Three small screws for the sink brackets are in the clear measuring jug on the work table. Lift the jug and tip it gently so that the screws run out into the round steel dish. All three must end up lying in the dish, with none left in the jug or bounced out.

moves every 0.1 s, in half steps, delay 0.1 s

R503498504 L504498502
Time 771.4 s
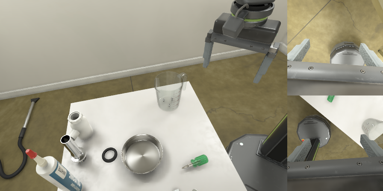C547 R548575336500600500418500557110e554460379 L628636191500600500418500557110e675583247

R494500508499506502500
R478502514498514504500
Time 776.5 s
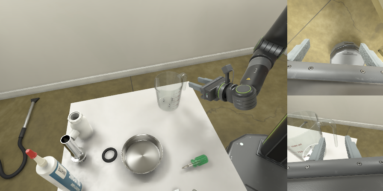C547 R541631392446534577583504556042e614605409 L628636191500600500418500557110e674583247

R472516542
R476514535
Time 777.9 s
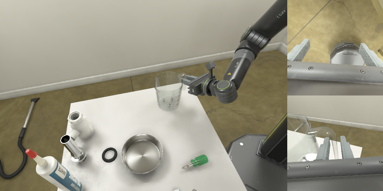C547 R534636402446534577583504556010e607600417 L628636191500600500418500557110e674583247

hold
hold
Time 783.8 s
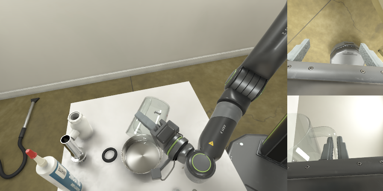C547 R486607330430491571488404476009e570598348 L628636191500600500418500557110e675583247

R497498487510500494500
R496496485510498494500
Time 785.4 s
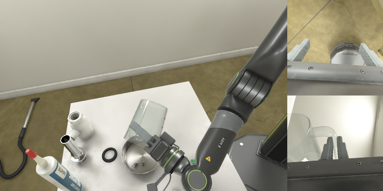C547 R483607324429486569482409463009e568595342 L628636190500600500418500557110e675583247

R522480542476500513500
R524476550471500514500
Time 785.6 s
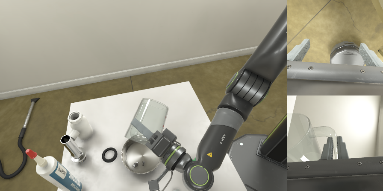C547 R485606327429489570485406470009e570598347 L628636190500600500418500557110e675583247

R525478553470500516500
R525484553470500516500
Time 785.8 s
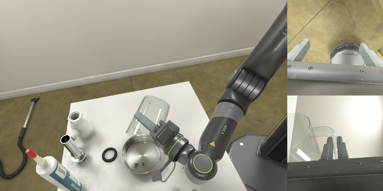C547 R489603334430495571493401485009e572601354 L628636191500600500418500557110e675583247

R524490550468500515500
R524494550467502517500
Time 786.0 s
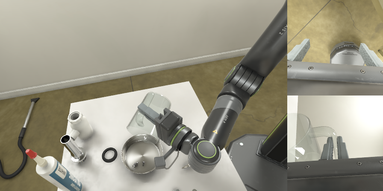C547 R491602339430498571497400495009e573602361 L628636191500600500418500557110e675583247

R524496550467502517500
R525498548468500515500
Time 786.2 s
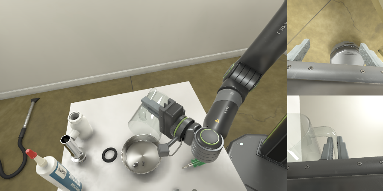C547 R493602344430503571504400508009e575604366 L628636191500600500418500557110e675583247

R524494552468498515500
R521492557468496515500
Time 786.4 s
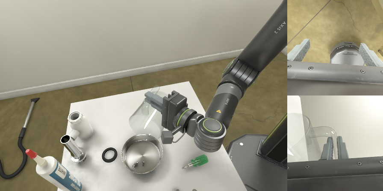C547 R496602349429508570509403520009e576605373 L628636191500600500418500557110e675583247

R518494563468494515500
R516496566469492514500
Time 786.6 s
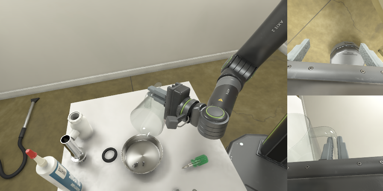C547 R498601355427513567514407533009e577604383 L628636191500600500418500557110e675583247

R516496572469492514500
R515496574467494513500
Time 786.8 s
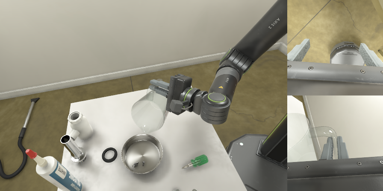C547 R499601363424517563518412545009e578603394 L628636191500600500418500557110e675583247

R516498577467494513500
R519500579467496513500
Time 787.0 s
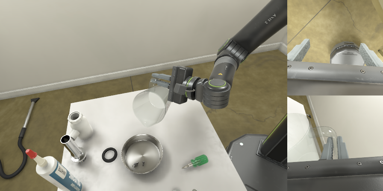C547 R501601371422521558521420556009e579598407 L628636191500600500418500557110e675583247

R525504577467500513500
R528508574465506512500
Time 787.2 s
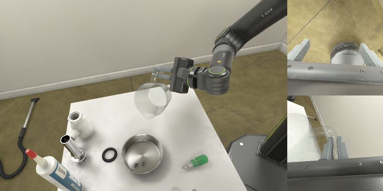C547 R503602380420524554523429566009e579592419 L628636191500600500418500557110e675583247

R535512569467510513500
R541514562469514514500
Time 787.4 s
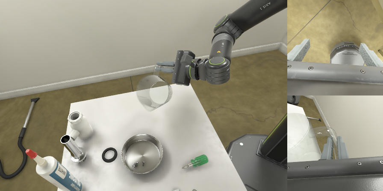C547 R506603388420527553528439574009e581586428 L628636191500600500418500557110e675583247

R545516553471518514500
R546518547471522513500
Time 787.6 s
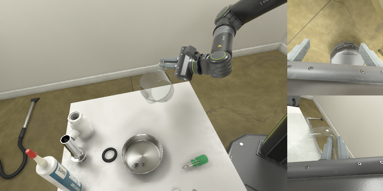C547 R511605394421529554536450579009e584583433 L628636191500600500418500557110e675583247

R546524538473524514500
R548528530477524515500
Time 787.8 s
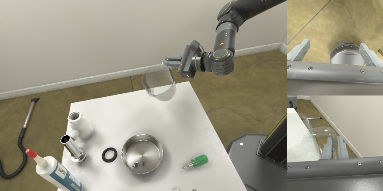C547 R515608399424531557545460580009e588583434 L628636191500600500418500557110e675583247

R548534521478526514500
R546538516478528514500
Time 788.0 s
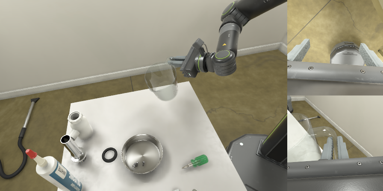C547 R521611402428532562554470579009e593586433 L628636191500600500418500557110e674583247

R544544511480528517500
R540548504482526518500
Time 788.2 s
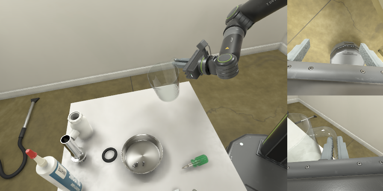C547 R525616403434534567564480574009e598590430 L628636191500600500418500557110e674583247

R537550498482526518500
R533550496482526518500
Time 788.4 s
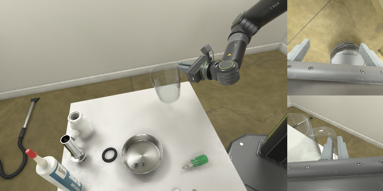C547 R529622404438533571572489568009e603595425 L628636191500600500418500557110e674583247

R527546495486522515500
R519538494489516513500
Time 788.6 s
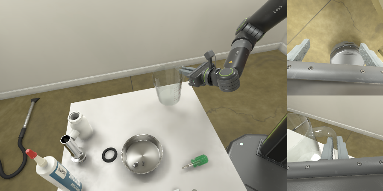C547 R532628403443534575579498561009e605598421 L628636191500600500418500557110e674583247

R511532496494510508500
R504530500
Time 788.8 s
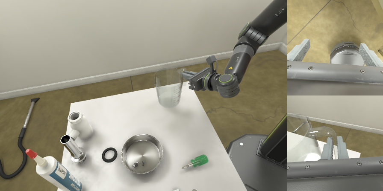C547 R534633402446534577583504556009e606600418 L628636191500600500418500557110e674583247

R504522502
R504512502500498500527
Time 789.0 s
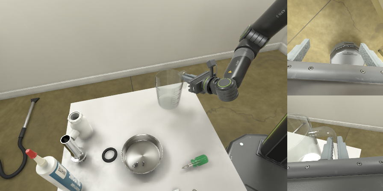C547 R534635402446534577583503556009e607600417 L628636191500600500418500557110e674583247

R502504501
hold
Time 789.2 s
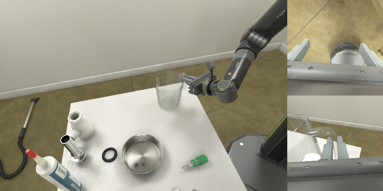C547 R534636402446534577582503557009e607600417 L628636191500600500418500557110e674583247

hold
hold
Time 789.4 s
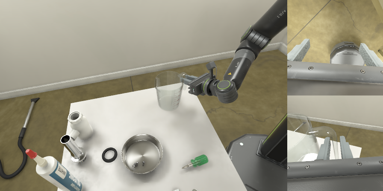C547 R534636402446534577582503557034e607600417 L628636191500600500418500557110e674583247

hold
hold
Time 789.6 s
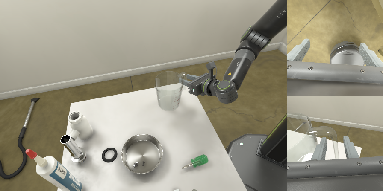C547 R534636402446534577582503557036e607600417 L628636191500600500418500557110e674583247

hold
R513492487
R523484471
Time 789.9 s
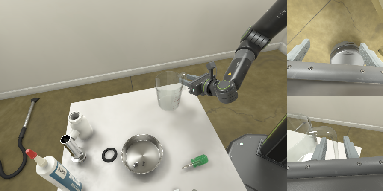C547 R535636401446534577582503557036e608601416 L628636191500600500418500557110e674583247

R536478455
R547474445
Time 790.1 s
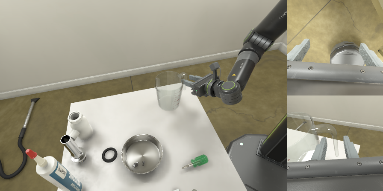C547 R538634396446534577582503557036e612603412 L628636191500600500418500557110e674583247

R560472451499502502500
R567476464
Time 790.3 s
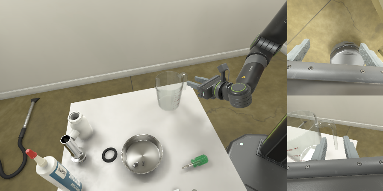C547 R544631390446534577583504556036e619606406 L628636190500600500418500557110e674583247

R569482483500500500500
R563488498
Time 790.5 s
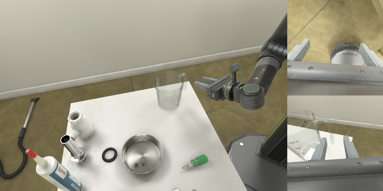C547 R552629388446535577583504556036e629606402 L628636190500600500418500557110e674583247

R547492505
R529496505
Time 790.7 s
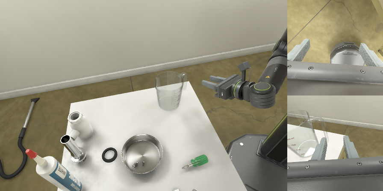C547 R557628388446535577583504556036e636605400 L628636191500600500418500557110e675583247

R513498504
hold
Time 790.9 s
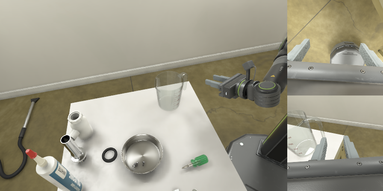C547 R559627388446534577583504556036e639604400 L628636191500600500418500557110e674583247

hold
hold
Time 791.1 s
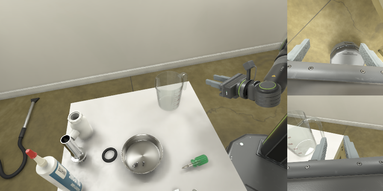C547 R559627388446534577583504556036e639604400 L628636190500600500418500557110e674583247

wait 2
R502502501
R500504500
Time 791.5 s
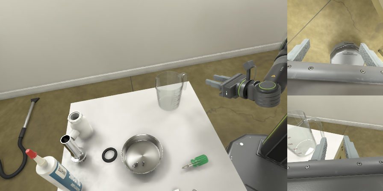C547 R559628388446534577583504556036e639604400 L628636191500600500418500557110e674583247

hold
R501500503
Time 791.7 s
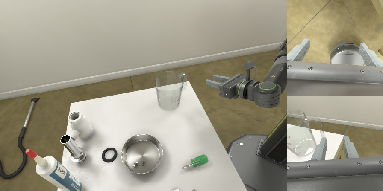C547 R559628388446534577583504556036e638604400 L628636190500600500418500557110e674583247

hold
hold
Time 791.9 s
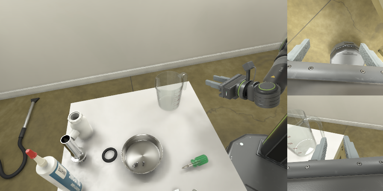C547 R559628388446534577583504556036e639604400 L628636190500600500418500557110e674583247

hold
hold
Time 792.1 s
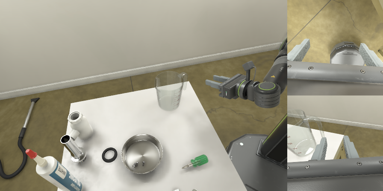C547 R559628388446534577583504556036e639604400 L628636191500600500418500557110e674583247

hold
hold
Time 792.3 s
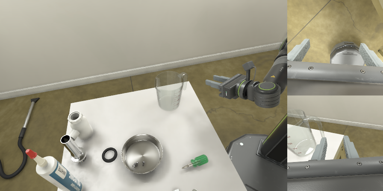C547 R559628388446534577583504556036e639604400 L628636191500600500418500557110e674583247

hold
hold
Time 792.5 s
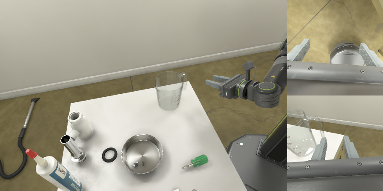C547 R559628388446534577583504556036e639604400 L628636190500600500418500557110e674583247

done
